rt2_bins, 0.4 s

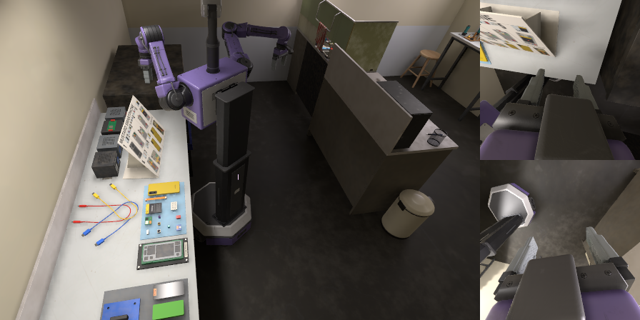R 78 -613 325, 0 0 -100, 0 -100 0, 94. L 492 122 314, -17 16 -97, 69 -68 -24, 56. Base. Camera -898 846 1154, 46 -54 -71, -72 -69 6

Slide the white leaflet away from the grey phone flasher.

0 128 128 128 128 128 128 0 104 166 127 140 141 183 103 128 128 128
